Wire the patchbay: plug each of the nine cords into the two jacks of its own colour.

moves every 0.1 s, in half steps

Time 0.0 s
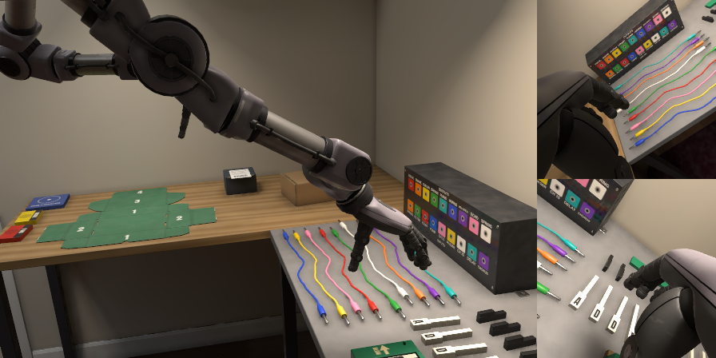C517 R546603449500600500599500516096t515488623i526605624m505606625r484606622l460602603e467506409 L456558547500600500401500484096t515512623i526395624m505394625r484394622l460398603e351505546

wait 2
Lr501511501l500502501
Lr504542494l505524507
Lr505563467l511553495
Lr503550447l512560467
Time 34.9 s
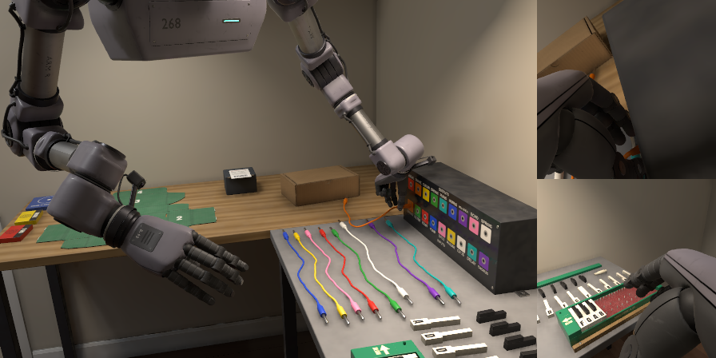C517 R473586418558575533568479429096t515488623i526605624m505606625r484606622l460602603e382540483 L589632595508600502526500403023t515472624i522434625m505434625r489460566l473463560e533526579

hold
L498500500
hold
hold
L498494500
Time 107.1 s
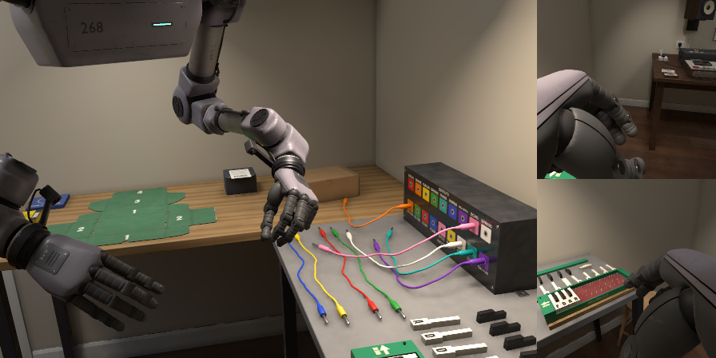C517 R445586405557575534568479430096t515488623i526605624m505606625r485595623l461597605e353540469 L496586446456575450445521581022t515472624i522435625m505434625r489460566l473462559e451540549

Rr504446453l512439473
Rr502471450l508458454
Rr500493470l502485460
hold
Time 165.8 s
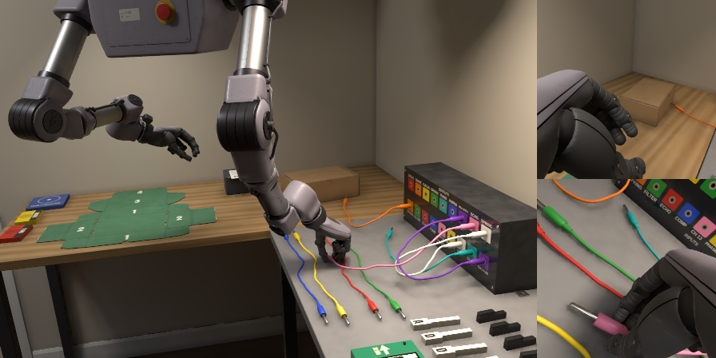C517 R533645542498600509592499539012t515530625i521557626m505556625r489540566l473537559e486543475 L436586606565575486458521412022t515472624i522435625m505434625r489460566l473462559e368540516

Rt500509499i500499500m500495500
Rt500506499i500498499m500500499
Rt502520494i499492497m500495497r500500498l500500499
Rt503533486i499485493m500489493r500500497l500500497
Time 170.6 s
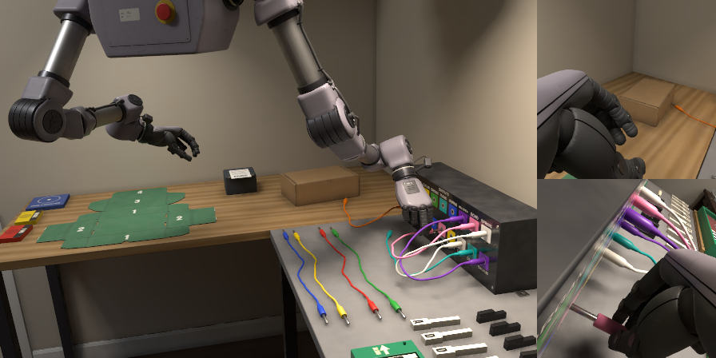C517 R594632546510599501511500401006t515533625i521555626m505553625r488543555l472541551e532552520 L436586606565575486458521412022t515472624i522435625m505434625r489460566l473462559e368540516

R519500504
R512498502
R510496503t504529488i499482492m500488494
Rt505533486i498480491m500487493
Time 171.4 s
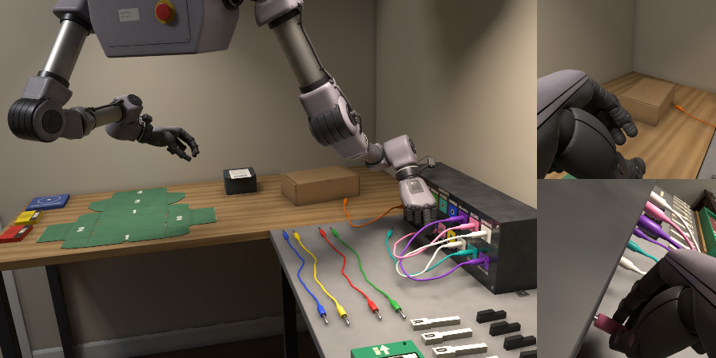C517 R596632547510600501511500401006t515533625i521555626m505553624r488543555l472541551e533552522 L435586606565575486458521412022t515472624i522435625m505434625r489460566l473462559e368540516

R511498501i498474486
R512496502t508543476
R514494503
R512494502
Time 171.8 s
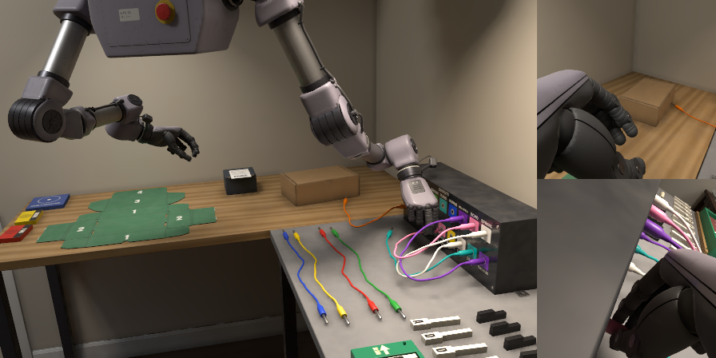C517 R597632547510599501511500401005t514533625i521555626m505553624r488543555l472541551e534551522 L435586606565575486458521412022t515472624i522435625m505434625r489460566l473462559e368540516

R508496502
hold
R507498504
hold
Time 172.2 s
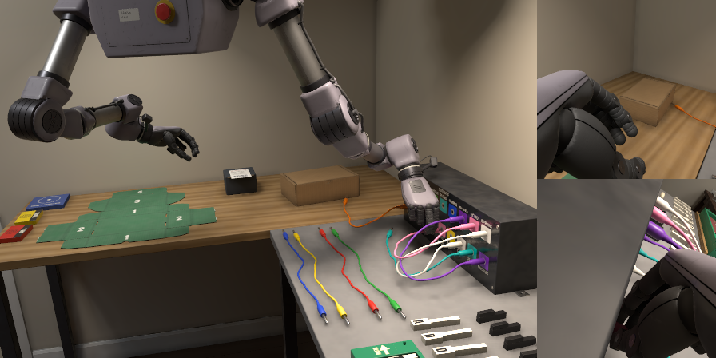C517 R598632547510600501511500401005t514534625i521555626m505553624r488543555l472541551e534551523 L435586606565575486458521412022t515472624i522435625m505434625r489460566l473462559e368540516

hold
hold
R504500500
R503502499
R502502501
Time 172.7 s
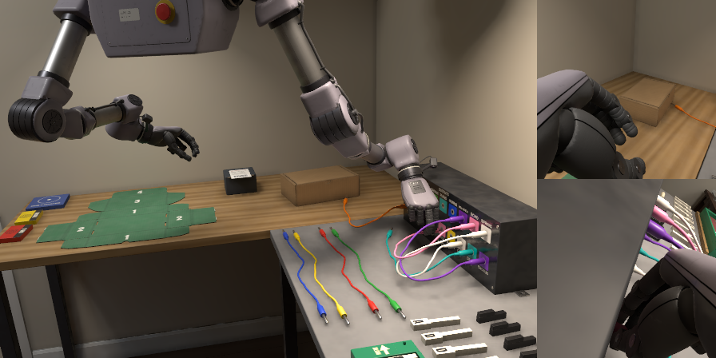C517 R598632547510599501511500401005t514534625i521555626m505553624r488543555l472541551e534551523 L435586606565575486458521412022t515472624i522435625m505434625r489460566l473462559e368540516

R502502501t506534485i498480490m500485491
Rt502512496i499493497m500495497
Rt500499500i500501500m500501500
hold
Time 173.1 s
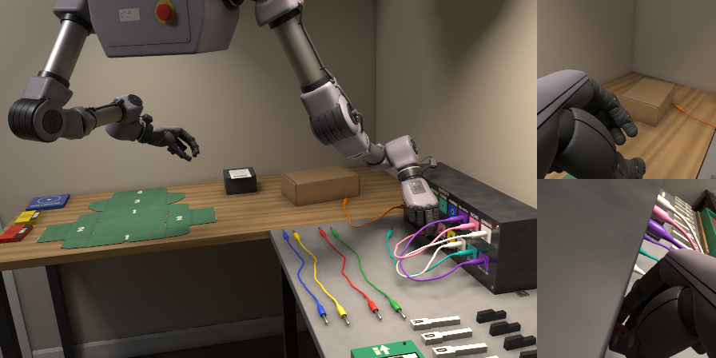C517 R598632547510599501511500401009t514531625i521556626m505555625r488543555l472541551e534552523 L436586606565575486458521412022t515472624i522435625m505434625r489460566l473462559e368540516

Ri500501500
Rt500500499m500501500
Rt500498500i500502500m500503500
Rt501496500i501508500m500508500r500499503l500499502
Rt501496500i501508499m500509500r500499505l501498505
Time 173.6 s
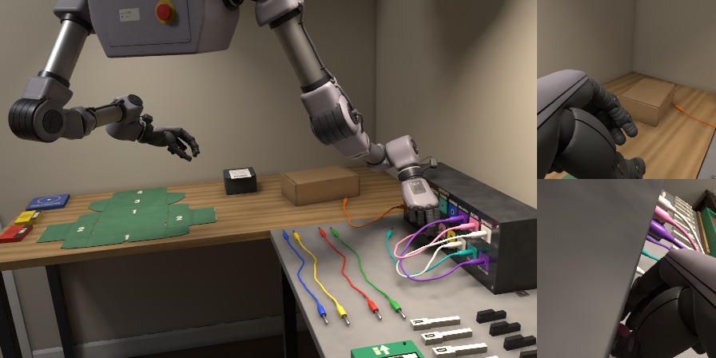C517 R598632547510599501511500401015t514529625i522559626m505558625r488543556l472540551e534552523 L436586606565575486458521412022t515472624i522435625m505434625r489460566l473462559e368540516

Rt501499499i500505499m500506500r500499505l501497505
Rt500502500i500501500m500502501r500499505l500498505
Rr500499505l500499504
R497500501r500499505l500500503
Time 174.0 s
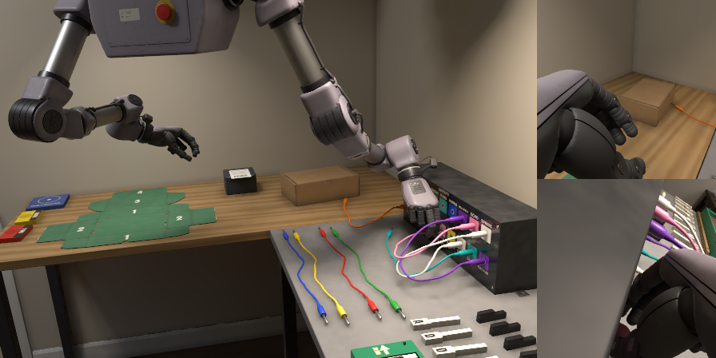C517 R598632547510599501511500401021t515529625i522564625m505564626r489541563l473537558e534551523 L436586606565575486458521412022t515472624i522435625m505434625r489460566l473462559e368540516

R484500500499506502500
R472502500498510503500
R479502500499508502500
R491502500t500503500i500497500m500497500
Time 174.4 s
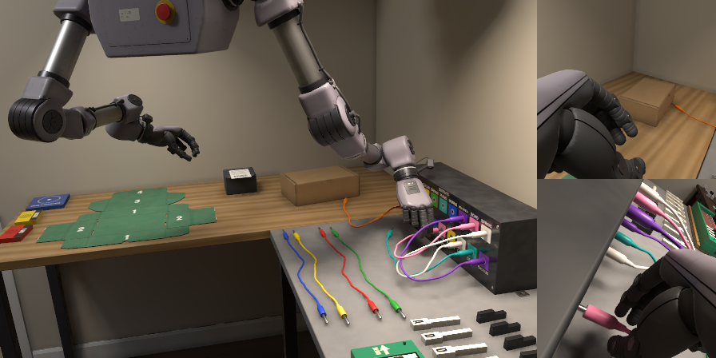C517 R594632547509600500506500400020t515529625i522564626m505564626r489540566l473538559e532552523 L435586606565575486458521412022t515472624i522435625m505434625r489460566l473462559e368540516

Rt500506500i499494500m500494500
Rt500506500m500494500
Rt500506500i499494500m500494500
Rt500506500i499494500m500494500
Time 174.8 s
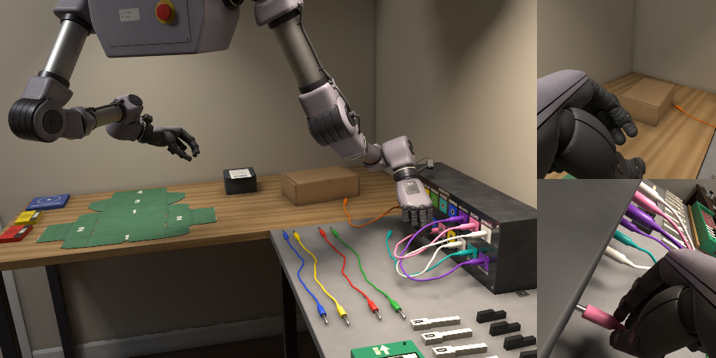C517 R594633547509600500506500400007t515536625i521558626m505558626r489540566l473538559e532552523 L436586606565575486458521412022t515472624i522435625m505434625r489460566l473462559e368540516

Rt500506499i499493499m500494499
Rt500501499i500499499m500493499
Rm500493499
Rm500493499
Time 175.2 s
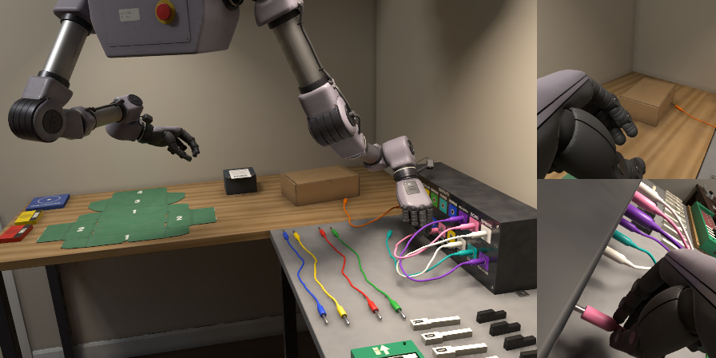C517 R594633547509600500506500400005t515535625i521556625m505553627r489540566l473538559e532552523 L436586606565575486458521412022t515472624i522435625m505434625r489460566l473462559e368540516

Rt501511497i500494499m500495497
Rt503528489i499486495m500488492r500500498l500500498
Rt506541479i498480491m500481487r500500497
Rt507544474i498478488m500478485l500500497
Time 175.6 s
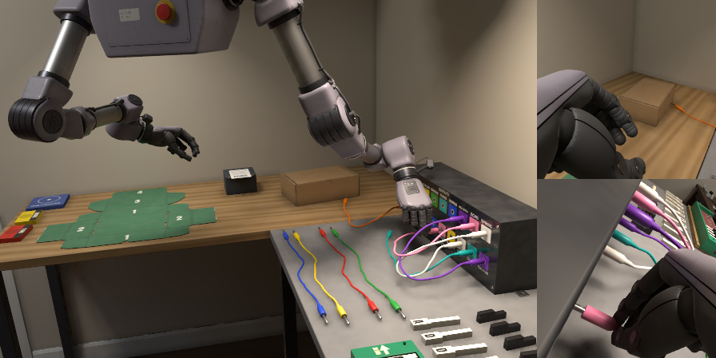C517 R594633547509600500506500400001t514537624i521554625m505552626r489540564l473538558e532552523 L436586606565575486458521412022t515472624i522435625m505434625r489460566l473462559e368540516

Ri498478489r500500497
Rr500500497l500500498
Rm500478486l500500498
Rr500500497l500500498
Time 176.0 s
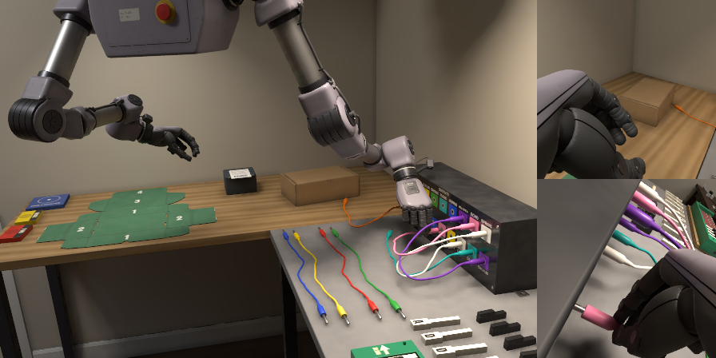C517 R594633547509600500506500400000t514538624i521554625m505552626r489540561l473538555e532552523 L436586606565575486458521412022t515472624i522435625m505434625r489460566l473462559e368540516

R502500501l500501498
R512496502
R520494505r500501498l500501498
R522492506
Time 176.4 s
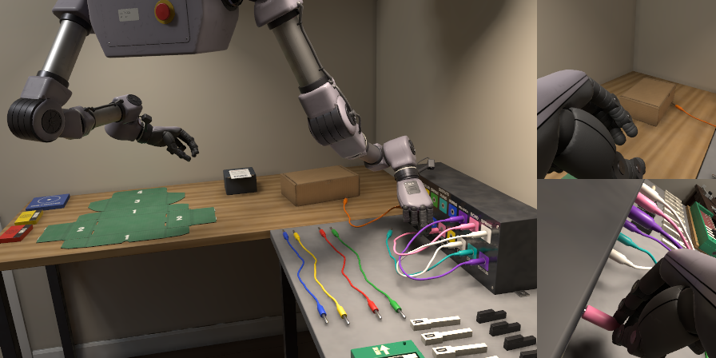C517 R594633547508600500506499400000t514538624i521554625m505552626r488541558l473539553e533552523 L435586606565575486458521412022t515472624i522435625m505434625r489460566l473462559e368540516

R524490506
R524488506r500501499l500501499
R526488507
R526490507
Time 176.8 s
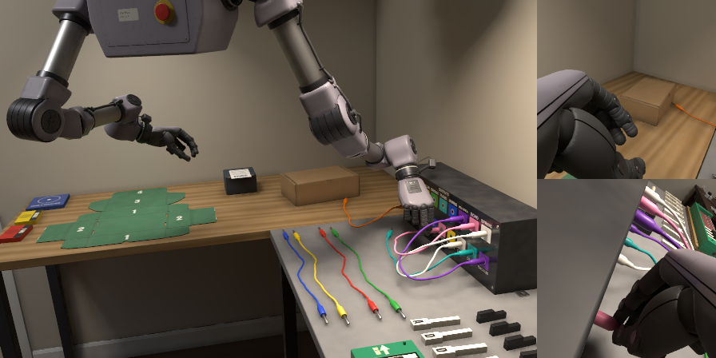C517 R595632547508600500506499400000t514538624i521554626m505552626r488542557l472540551e534551524 L435586606565575486458521412022t515472624i522435625m505434625r489460566l473462559e368540516

R527490508
R521492507
R522492506
hold
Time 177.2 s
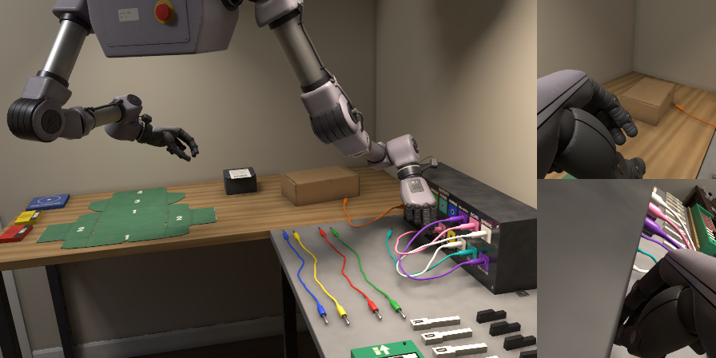C517 R597632548508600500506499400000t514538624i521554625m505552626r488542556l472540551e535551525 L435586606565575486458521412022t515472624i522435625m505434625r489460566l473462559e368540516

hold
hold
R519494506
R524496506
R526494507
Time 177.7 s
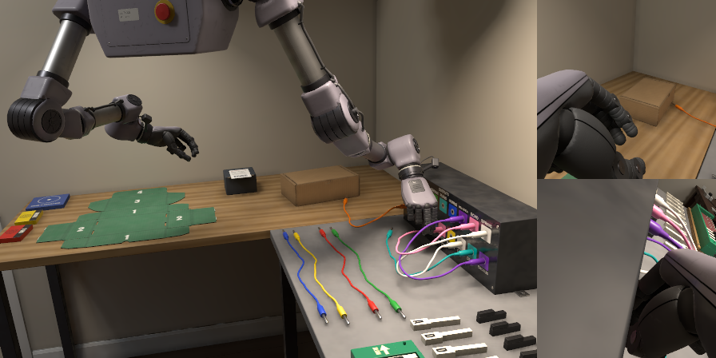C517 R597632548508600500506499400000t514538624i521554626m505552626r488542556l472540551e535551526 L435586606565575486458521412022t515472624i522435625m505434625r489460566l473462559e368540516

R528492507
R530492508
hold
hold
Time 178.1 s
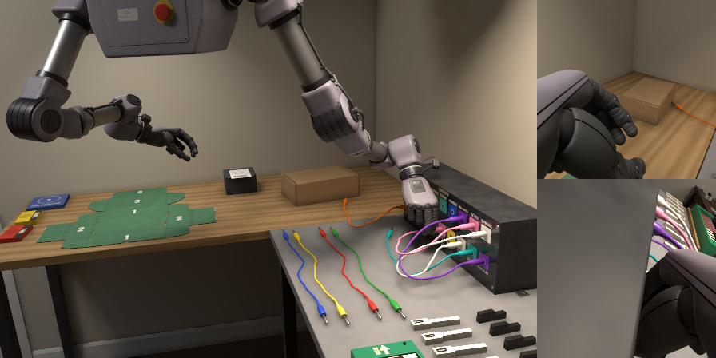C517 R597632548507600500506499400000t514538624i521555626m505552626r488542556l472540551e536551527 L434586606565575486457521412022t515472624i522435625m505434625r489460566l473462559e368540516

R513494505t507541476r500501499
R502498501t505531485i499485493m500486491r500500501l500500501
R500500500t502508496i500500498m500501497r500499505l500499504
Rt501492500i501511500m500512499r500497509l500499504
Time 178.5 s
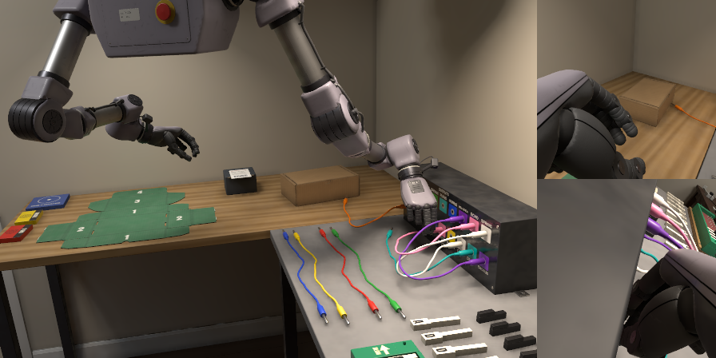C517 R597632548509600500506500400001t514538624i521556625m505554626r488542558l472539553e534551525 L436586606565575486458521412022t515472624i522435625m505434625r489460566l473462559e368540516

Rt501489501i501511500m500512500l500499505
Rt501488501i501510500m500511500r500499505l500499504
Rt500494500i500503500m500504500l500499504
R498498499t500499500
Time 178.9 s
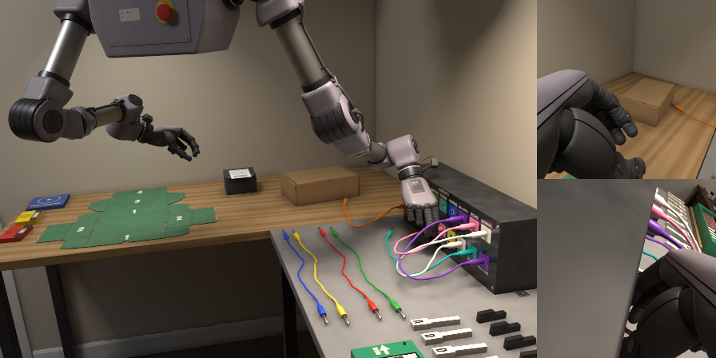C517 R597632548509600500506500400025t515527624i522567625m505567625r489540566l473538559e534551525 L436586606565575486458521412022t515472624i522435625m505434625r489460566l473462559e368540516

R497490501m500499500
R492480498502498501500i500499500
R485466494504492500500
R473456487507482499500
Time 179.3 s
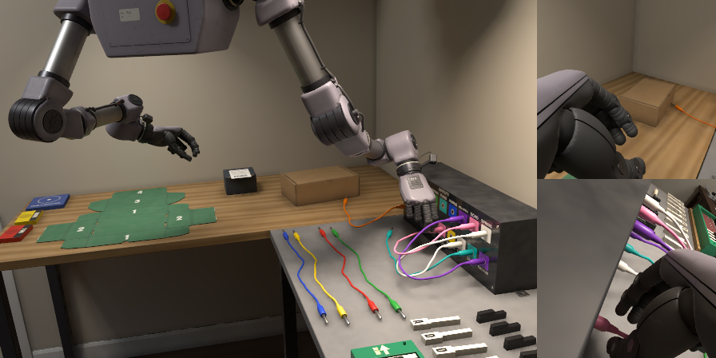C517 R596628547509600502509501400023t515528624i522566625m505566625r489540566l473538560e534551519 L436586606565575486458521412022t515472624i522435625m505434625r489460566l473462559e368540517

R459448479509464505500
R453448474508446514500
R455454470504428525500
R461464471498418533500
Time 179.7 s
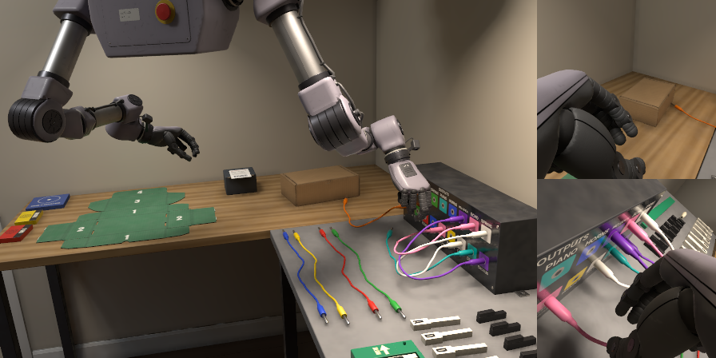C517 R587617543498600508542508410023t515528624i522566625m505566625r489540566l473538560e531548496 L436586606565575486457521412022t515472624i522435625m505434625r489460566l473462559e368540517

R465474473491412541500
R468482475488414542500
R470486476487414543500
R468488475487414543500
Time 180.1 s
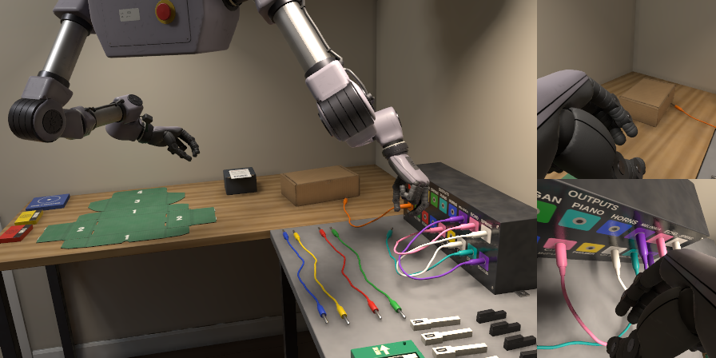C517 R578613537469595490584522450023t515528624i522565625m505566625r489540566l473538560e536539483 L436586606565575486457521412022t515472624i522435625m505434625r489460566l473462559e368540517

R466488474486414545500
R465492473487414543500
R465494473489412544500
R464494471491414545500
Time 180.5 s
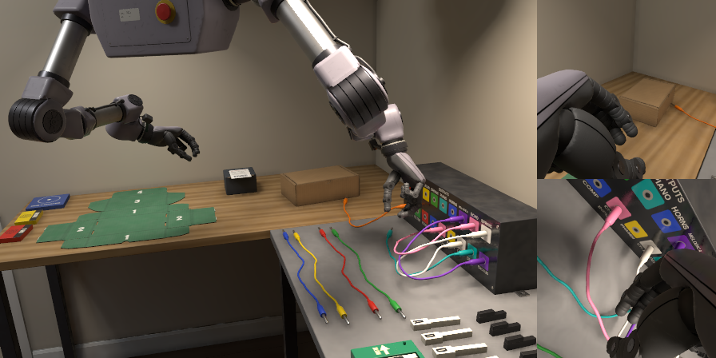C517 R572611531458582462590544496023t515528624i522565625m505566625r489540566l473538560e540532477 L436586606565575486458521412022t515472624i522435625m505434625r489460566l473462559e368540517

R460496469492414546500
R460498469495416545500
R459500468500414546500
R460500466501414547500
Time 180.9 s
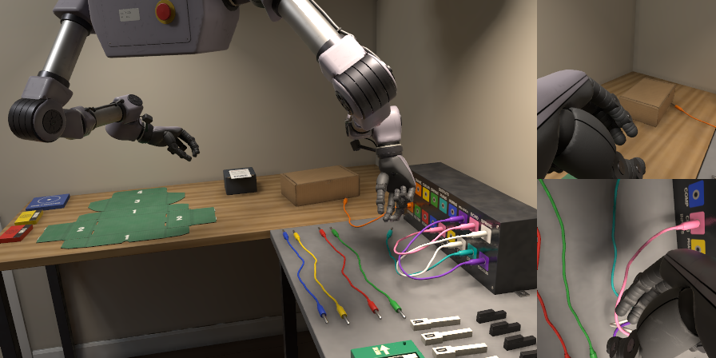C517 R563609523466567434558570541023t515528624i522565625m505566625r489540566l473538560e542527472 L436586606565575486458521412022t515472624i522435625m505434625r489460566l473462559e368540516

R459500463502416545500
R457502462504416546500
R456504459509416546500
R456504459512416548500
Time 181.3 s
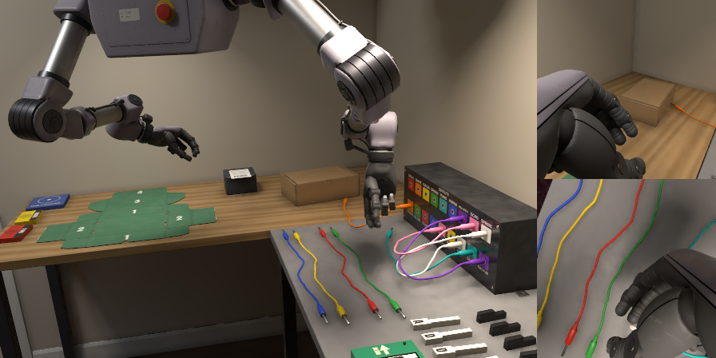C517 R555610514495562422491578562023t515528624i522565625m505566625r489540566l473538560e542522468 L436586606565575486458521412022t515472624i522435625m505434625r489460566l473462559e368540516

R459506459513418546500
R458508456515416547500
R457510453519418547500
R459512450523420549500
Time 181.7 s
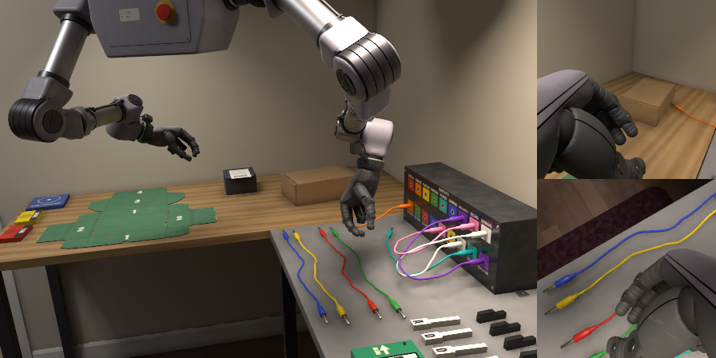C517 R546611505517573433433558547023t515528624i522565625m505566625r489540566l473538560e541517463 L436586606565575486458521412022t515472624i522435625m505434625r489460566l473462559e368540516

R462516449527422550500
R462520449532422550500
R463526447537426548500
R465536448540432548500
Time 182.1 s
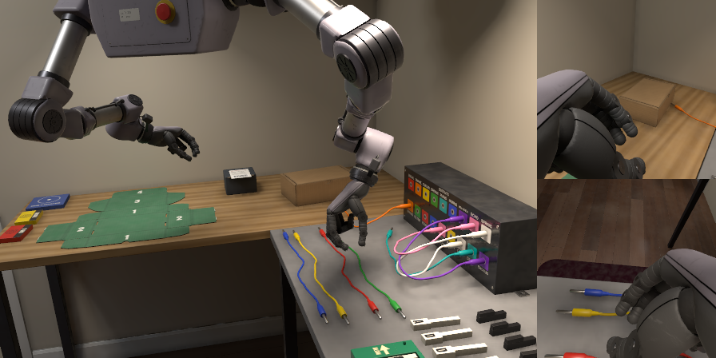C517 R539615497519589458405527513023t515528624i522565625m505566625r489540566l473538560e541512459 L436586606565575486458521412022t515472624i522435625m505434625r489460566l473462559e368540517

R468548450541444541500
R470558456536460534500
R477564464525484521500
R484560480514502512500
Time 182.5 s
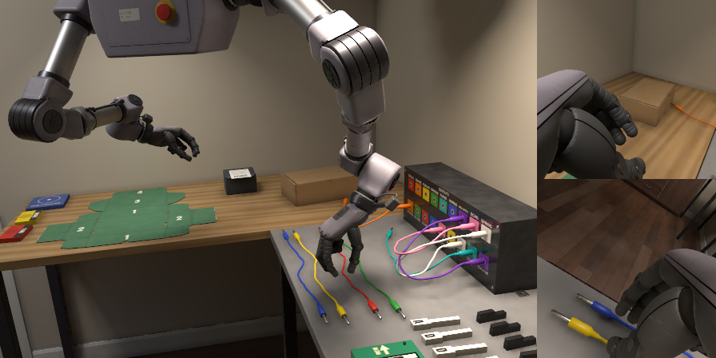C517 R532626488503599488402500482023t515528624i522565625m505566625r489540566l473538560e534516458 L436586606565575486458521412022t515472624i522435625m505434625r489460566l473462559e368540516

R491546488504510505500
R496526495500508500500
R498512499498506499500
hold
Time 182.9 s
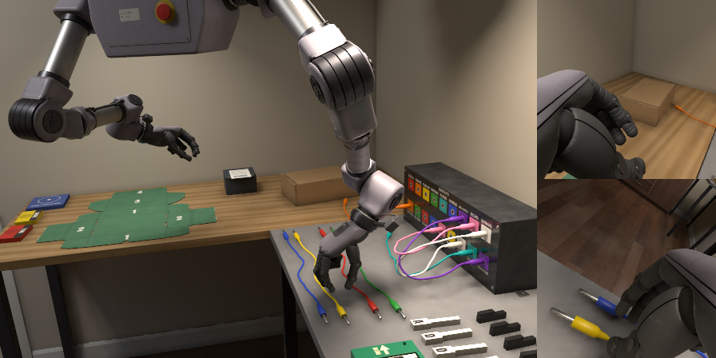C517 R530635486499600491401498488023t515528624i522565625m505566625r489540566l473538560e529521459 L436586606565575486458521412022t515472624i522435625m505434625r489460566l473462559e368540516

hold
hold
R501510494500496500500
R501520487500494500500
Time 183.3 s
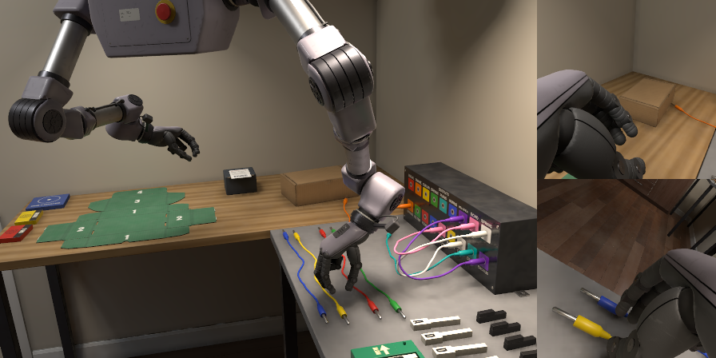C517 R530636485499600491401498487023t515528624i522565625m505566625r489540566l473538560e529522460 L436586606565575486458521412022t515472624i522435625m505434625r489460566l473462559e368540516

R499530481500492500500
R497536480500492500500
R497536485
R497530494
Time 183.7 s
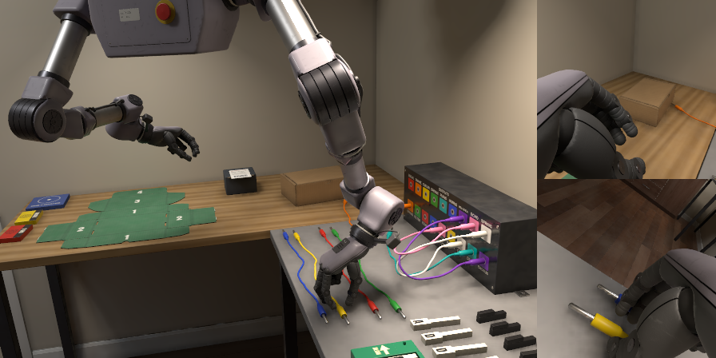C517 R530643481499600491402498483023t515528624i522565625m505566625r489540566l473538560e524528463 L436586606565575486458521412022t515472624i522435625m505434625r489460566l473462559e368540516

R501522498499498497500
R501516498
hold
R500504500m500500501
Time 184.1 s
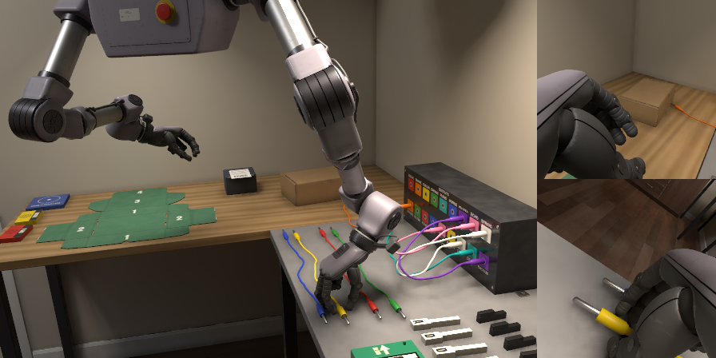C517 R530646481500600491402499482022t515528624i522565625m505566625r489540566l473538560e522531464 L436586606565575486458521412022t515472624i522435625m505434625r489460566l473462559e368540516

hold
Rt500503500i500497500m500498501
Rt500505500i500496500m500496500
Ri500496500
R500504500500500500500t500505500i500496500m500496500
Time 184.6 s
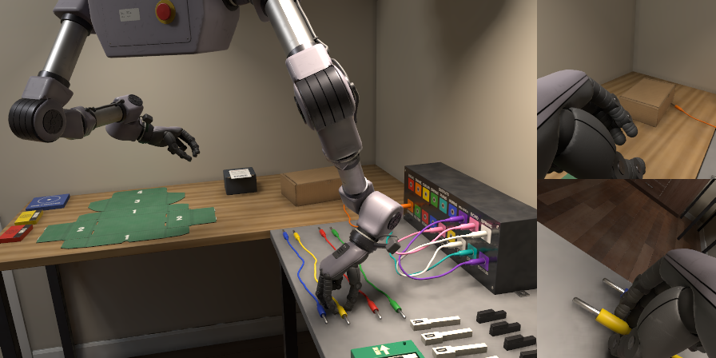C517 R530646481500600491402499482015t515532625i522562625m505562625r489540566l473538560e522531464 L436586606565575486458521412022t515472624i522435625m505434625r489460566l473462559e368540516

Rt500505500i500495500m500496501
Rt500505500i500495500m500496501
Rt500507499i500495500m500495500
Rt500502499i500501500m500495500
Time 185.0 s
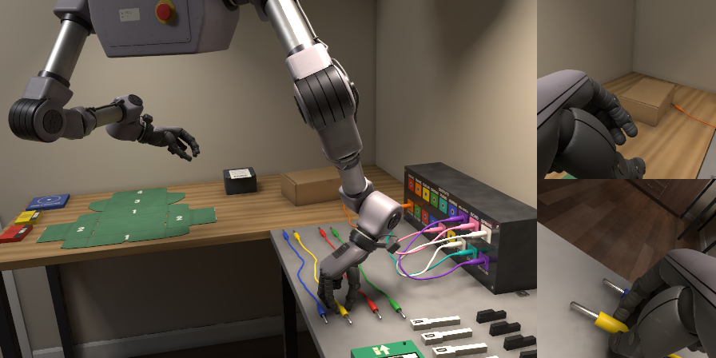C517 R530645481500600491402499482010t515533625i521558626m505557625r489540566l473538560e522530464 L436586606565575486458521412022t515472624i522435625m505434625r489460566l473462559e368540516

Ri500501499m500495500
Rt501510497i500494498m500498499
Rt502525491i499487496m500493496r500500498l500500498
Rt504536484i498482494m500488493r500500497
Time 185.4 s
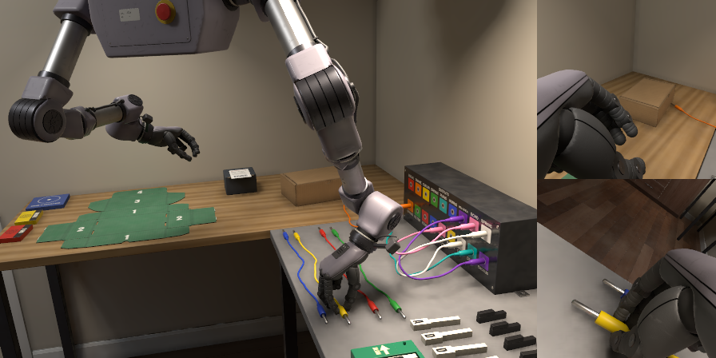C517 R530646481500600491402498482007t515535624i521558626m505556625r489540565l473538559e522531464 L436586606565575486458521412022t515472624i522435625m505434625r489460566l473462559e368540516

Rt505538481i498480491m500484491l500500497
Rt505536482r500500497
Ri498479490r500500497l500500498
Rl500500498
Rr500500497l500500498
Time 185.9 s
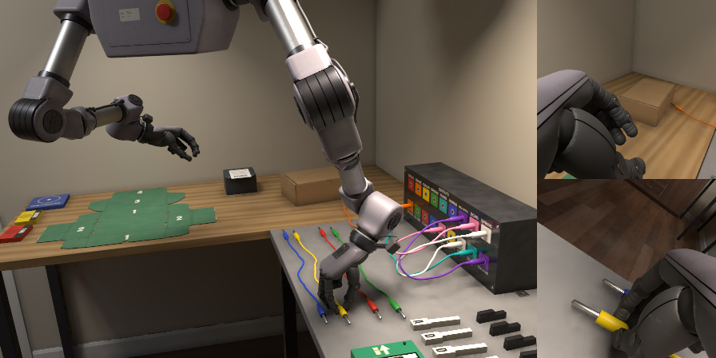C517 R530646481500600491402498482006t514536624i521558626m505556625r489540561l473538556e522531464 L436586606565575486458521412022t515472624i522435625m505434625r489460566l473462559e368540516

R500500500
R500492500r500501497l500501498
R502474501500498500500
R503452502498496499500
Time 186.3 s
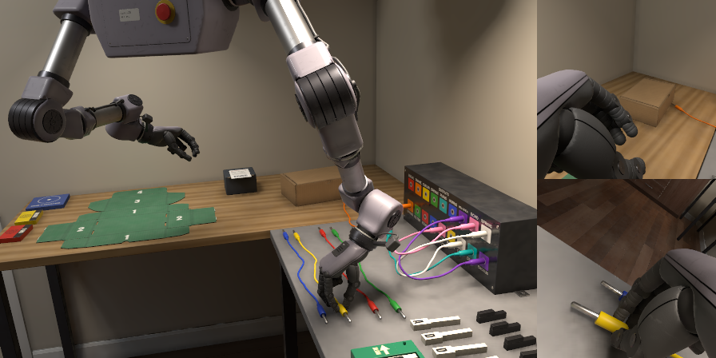C517 R530644481500600491402498482006t514536624i521557626m505556625r488541558l473538554e523529463 L436586606565575486458521412022t515472624i522435625m505434625r489460566l473462559e368540516

R504434505495496497500t506535483r500501499l500501498
R506422510489498491500
R509416517478510483500
R512420523467528473500r500501499l500501499
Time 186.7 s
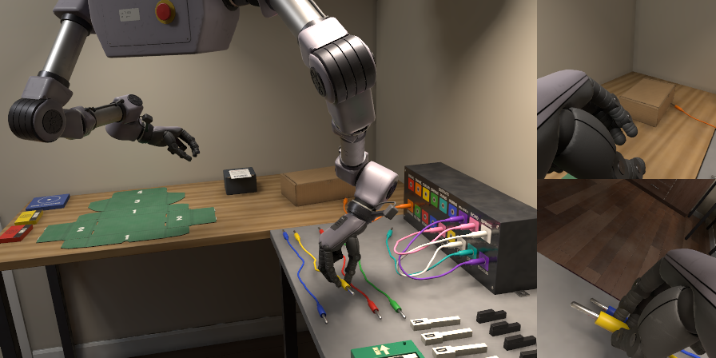C517 R532628483507598482402504482006t514536624i521557626m505556625r488542557l472539551e531516456 L436586606565575486458521412022t515472624i522435625m505434625r489460566l473462559e368540517

R518428529461544462500
R523440533461552455500
R527448538463560452500
R530458540468564450500
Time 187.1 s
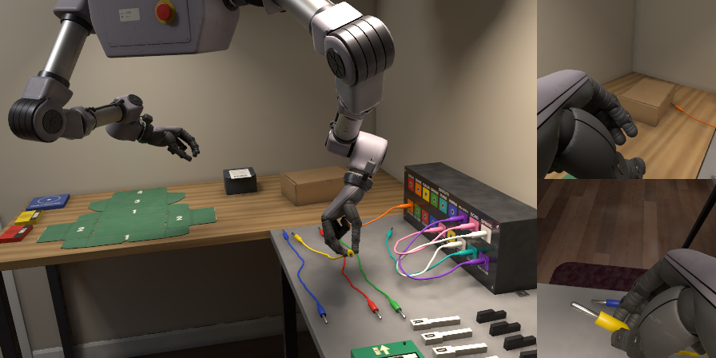C517 R537614489523584451406532512006t514536624i521557626m505556625r488543556l472540551e537510456 L436586606565575486458521412022t515472624i522435625m505434625r489460566l473462559e368540516

R537466541474564449500
R537472544479566447500
R537478544483568449500
R539482540487568449500
